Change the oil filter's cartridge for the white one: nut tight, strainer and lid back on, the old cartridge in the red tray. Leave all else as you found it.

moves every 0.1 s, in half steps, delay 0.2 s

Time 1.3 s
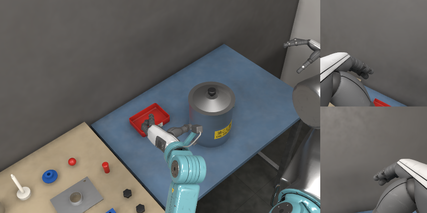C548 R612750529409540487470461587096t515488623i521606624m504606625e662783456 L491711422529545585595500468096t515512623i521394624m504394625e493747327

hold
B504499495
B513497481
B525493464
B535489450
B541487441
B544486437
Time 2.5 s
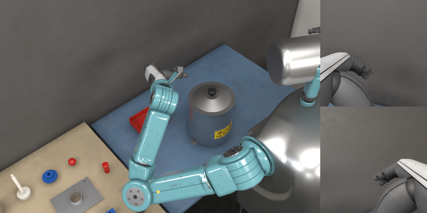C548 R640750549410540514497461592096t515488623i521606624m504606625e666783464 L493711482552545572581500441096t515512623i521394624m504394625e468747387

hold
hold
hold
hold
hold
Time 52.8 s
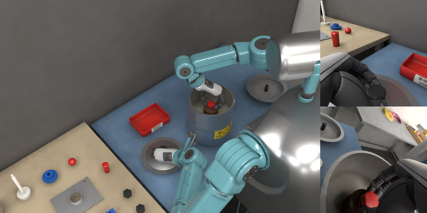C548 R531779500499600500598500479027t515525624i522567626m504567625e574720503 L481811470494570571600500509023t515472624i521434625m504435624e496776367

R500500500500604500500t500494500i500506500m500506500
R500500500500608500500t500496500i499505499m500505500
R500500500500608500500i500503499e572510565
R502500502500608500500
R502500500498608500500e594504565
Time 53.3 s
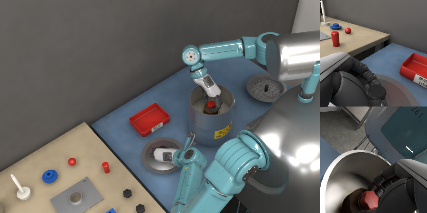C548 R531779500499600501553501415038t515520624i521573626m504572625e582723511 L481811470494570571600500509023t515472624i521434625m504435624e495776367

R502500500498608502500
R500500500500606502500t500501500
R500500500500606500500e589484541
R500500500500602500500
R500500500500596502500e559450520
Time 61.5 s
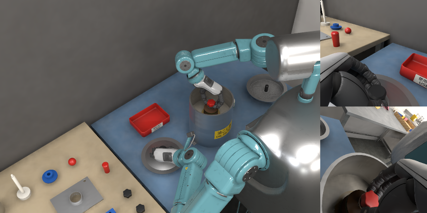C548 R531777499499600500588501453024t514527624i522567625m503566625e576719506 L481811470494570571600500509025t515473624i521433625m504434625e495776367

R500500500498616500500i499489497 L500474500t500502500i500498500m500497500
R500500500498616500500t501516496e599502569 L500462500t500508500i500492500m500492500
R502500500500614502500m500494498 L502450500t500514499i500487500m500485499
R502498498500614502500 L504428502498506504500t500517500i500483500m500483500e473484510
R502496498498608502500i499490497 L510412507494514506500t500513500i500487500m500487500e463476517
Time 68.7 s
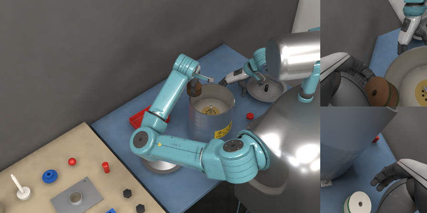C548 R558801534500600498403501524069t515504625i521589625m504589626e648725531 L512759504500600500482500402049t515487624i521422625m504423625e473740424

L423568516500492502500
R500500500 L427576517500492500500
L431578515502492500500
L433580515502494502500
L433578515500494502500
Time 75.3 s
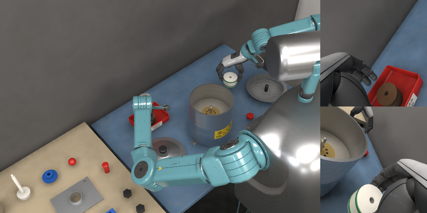C548 R553774532500600499402500522049t515512625i521577626m504576625e648713532 L469796507508599511522509403064t515493624i521414625m504413625e473756406

R444456418500494500500e430466501 L511504455515466487500
R438482407500494498500e416476500 L511506455513466485500
R437500405498496500500e412490498 L511506453513466485500
R442518416498496500500e414504494 L511508453513466487500
R458544437e436520495 L511504455513466489500
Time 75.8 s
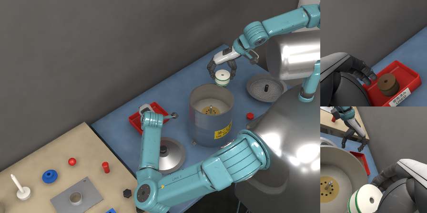C548 R541758514500600500401500516049t515512625i521577626m504576625e634704532 L472797495514595527552517416064t515493624i521414625m504414625e476762389

R477562460500498502500e458534497 L513504455513466487500
R489558483500498502500 L513504455513466487500
R496542496t502523496i499485497 L513504457513466487500
R500528500 L513506455513466487500
R502518502 L513506455515466487500
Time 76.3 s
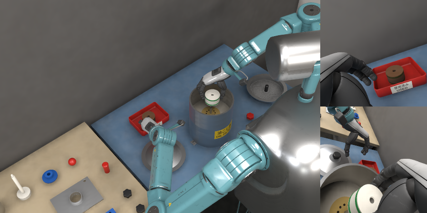C548 R531769500500600499401500514049t515512625i521577626m504576625e619709531 L475798484514589543577518439064t515493624i521414625m504414625e484769375

R502510502 L513506455515466487500e549520459
L513506455513466489500e553520464
R500500500 L513506455513466489500
L513506455513468487500
L513506455513468487500
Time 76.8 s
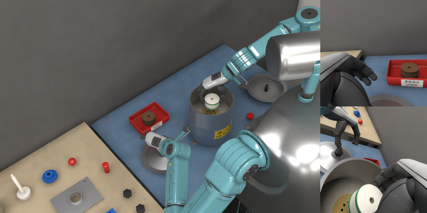C548 R531773500500600499401500514049t515512625i521577626m504576625e619712531 L478799472508581558594513468064t515493624i521414625m504414625e497775364

L513506457513468487500
L513504461511468489500
L512504467511472491500
L508504474509480493500
L505502484504488496500e523500492
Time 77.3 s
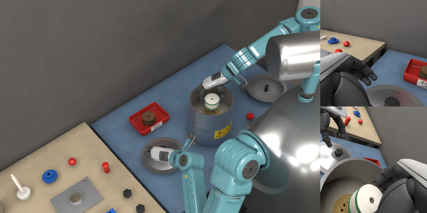C548 R531773500500600499401500514049t515512625i521577626m504576625e619712531 L481799461499573568600504498064t515493624i521414625m504414625e515780356

L503500492502494498500e506500496
hold
hold
hold
hold
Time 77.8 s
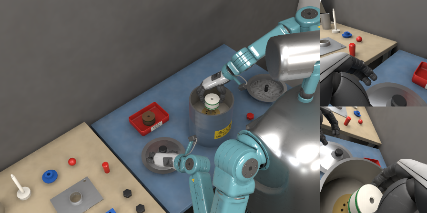C548 R531773500500600499401500514049t515512625i521577626m504576625e619712531 L482800457494571571600500509064t515493624i521414625m504414625e521780354

R498502500
R496504502498500498500
R496506502496500498500
R498508500
R500512498
R500512500
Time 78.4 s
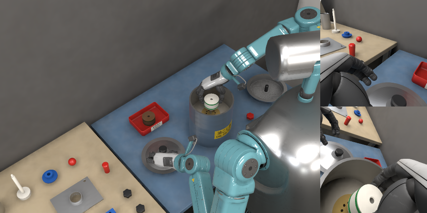C548 R530774500501600498401501514049t515512625i521577626m504576625e618712531 L482800457494571571600500509064t515493624i521414625m504414625e521780354

R500512500
R500510500
R500510500
R500512500
R500512500
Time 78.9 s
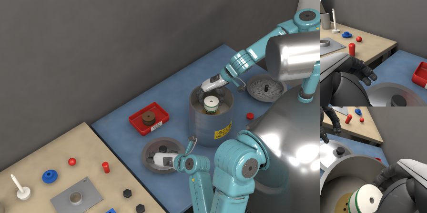C548 R530777500501600497401501514049t515512625i521577626m504576625e618714531 L482800457494571571600500509064t515493624i521414625m504414625e521780354

R500512500
R500510500
R500512500
R500512500
R500512500
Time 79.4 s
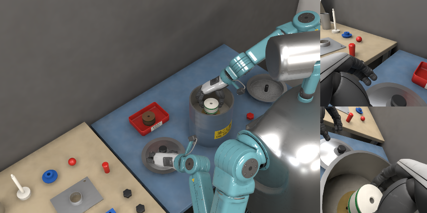C548 R530780500501600497401501514049t515512625i521577626m504576625e618716531 L482800457494571571600500509064t515493624i521414625m504414625e521780354

R500512500
R500512500
R500510500e494498498
R500510500e494498498
R500510500
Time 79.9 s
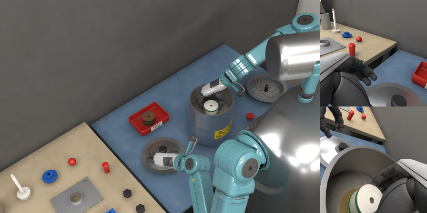C548 R530783500501600497401501514049t515512625i521577626m504576625e618719531 L482800457494571571600500509064t515493624i521414625m504414625e521780354

R500512500
R500512500
hold
hold
Rt502520497i499488498m500494499
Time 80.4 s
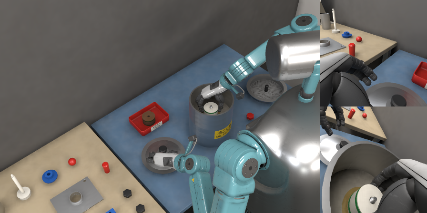C548 R530786500501600497401501514049t515512625i521577626m504576625e617719531 L482800457494571571600500509064t515493624i521414625m504414625e521780354

Rt501508499i500495499m500497499
R500498500t500499500i500501500m500501500
R500496500i500501500
R500482500t500499500i500502500m500502500
R500464500t500498500i500502500m500502500
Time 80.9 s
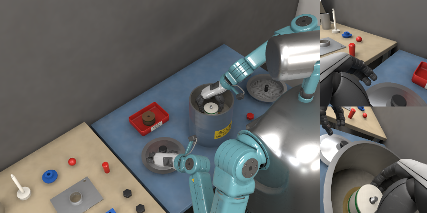C548 R530786500501600497401501514052t516510624i521578625m504576625e617720531 L482800457494571571600500509064t515493624i521414625m504414625e521780354

R500442500t500496500i500505500m500505500
R502424500t500496500i500506500m500508500
R514414505t500499500
R531414512t500501500e538442503
R559438522500498500500
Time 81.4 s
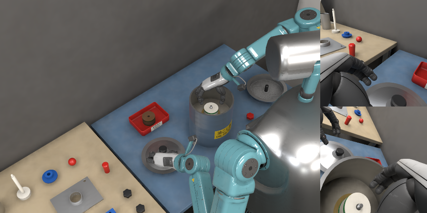C548 R531772500501600497401501514062t516506624i521584625m504583626e618713531 L482800457494571571600500509064t515493624i521414625m504414625e521780354

R582466528500496500500t500502500
R596486533500494500500
R598494535500494498500
R598502535500494498500
R598512535e612508474
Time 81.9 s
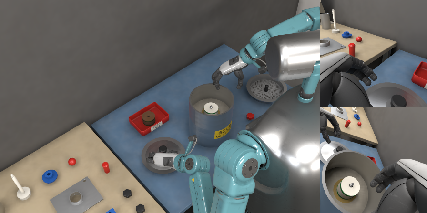C548 R550761506500600498401500511062t516508624i521585625m504586625e638705532 L482800457494571571600500509064t515493624i521414625m504414625e521780354

R590532533500496500500e602518469
R578552528502494500500
R557578520500494498500
R533592512500494500500
R516602505500494500500
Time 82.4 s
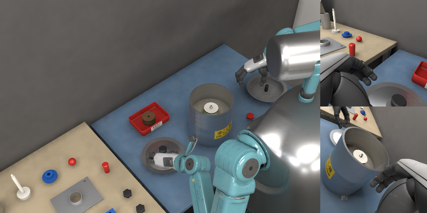C548 R573769514500600499400500506062t516508624i521585625m504586625e666710525 L482800457494571571600500509064t515493624i521414625m504414625e521780354

R506602502502494500500
R502596502
R502584500500498500500e481530507
R500562500500498500500e483520507
R500542500
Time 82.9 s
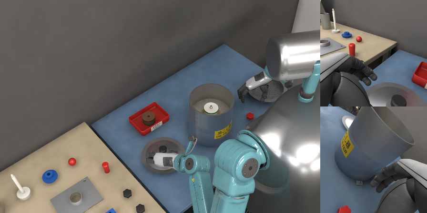C548 R576795516500600499400500502062t516508624i521585625m504586625e668721525 L482800457494571571600500509064t515493624i521414625m504414625e521780354

R500522500500498500500
hold
hold
hold
R500512500t500505500i500495500m501495500
R500526500
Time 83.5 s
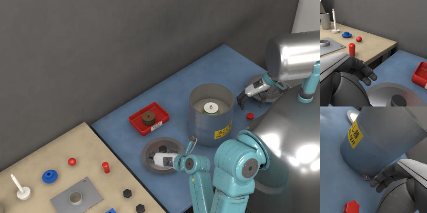C548 R576803516500600499400500500062t516508624i521585625m504586625e665724525 L482800457494571571600500509064t515493624i521414625m504414625e521780354

R500538500i500495500m500495500
R500544500t499501500i500499500m500499500
R500548500t500506500i500496500m500498500
R498546500t500501500i500498500
R500538500t500505500i500496500m500497500
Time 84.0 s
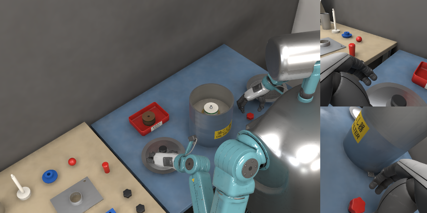C548 R576810516500600498400500500053t516513624i521580625m504581626e664728526 L482800457494571571600500509064t515493624i521414625m504414625e521780354

R500528500t500499500i500501500m500499500
R500516500i500501500
hold
hold
hold
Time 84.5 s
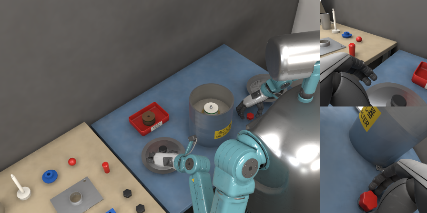C548 R576819516500600499400500500048t515515625i521578625m504579626e661733526 L482800457494571571600500509064t515493624i521414625m504414625e521780354

Rt500505500i500495500m500495500
hold
Ri500495500m500495500
Rt500504500i500495500m500494500
Rt500504500i500495500m500495500
Rt500504500i500495500m500494500
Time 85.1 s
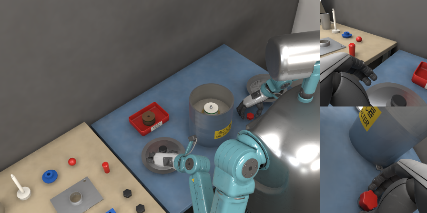C548 R576819516500600499400500500040t516519625i521574625m504574626e661733526 L482800457494571571600500509064t515493624i521414625m504414625e521780354

Rt500505500i500495500m500494500
Rt499505500i500495500m500494500
Rt499505500i500494500m500494500
Rt500500499i500499500m500494500
Rt501505499i500497499m500499499
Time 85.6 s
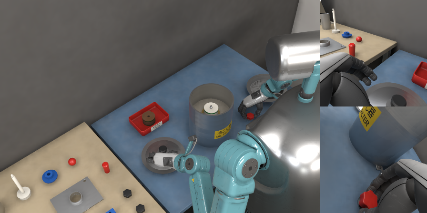C548 R576819516500600499400500500027t515524625i521567626m504565626e661733525 L482800457494571571600500509064t515493624i521414625m504414625e521780354

Rt501512497i499494498m500498498
Rt501517496i499491497m500497498
hold
R500494500i500490497
R500480500m500495498
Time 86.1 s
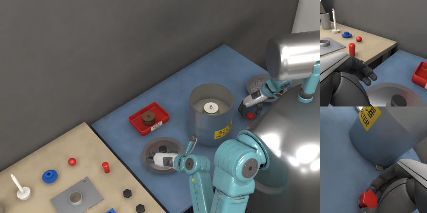C548 R576819516500600499400500500025t515525624i521566625m504564625e661733525 L482800457494571571600500509064t515493624i521414625m504414625e521780354

R500458500
R498434500502498500500t501515496
R494414498502492500500i499489497e510448505
R488400495500484500500t502516496e501434508
R484394495500476500500e498438506
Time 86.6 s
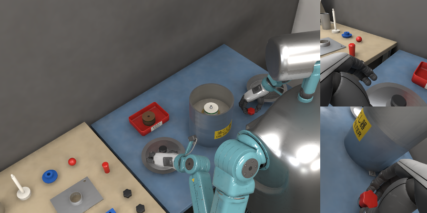C548 R576808516500600500400500499024t515526624i522566625m504563625e664729526 L482800457494571571600500509064t515493624i521414625m504414625e521780354

R480392493500470500500e492442505
R476394492500466500500e483448507
R473394490498464500500
R467402488498462500500
R457414483500462500500
